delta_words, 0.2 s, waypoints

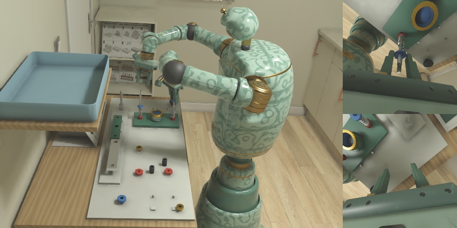R -90 821 1748, -11 97 -22, -89 0 46, 50. L 71 826 1585, 18 98 11, -53 0 85, 27. Base. Camera 964, 3 50 87, 100 -7 0

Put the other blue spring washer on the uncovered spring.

R right 0 L left 1 down 24 away 1 tipaway 0 close 5 B500500500
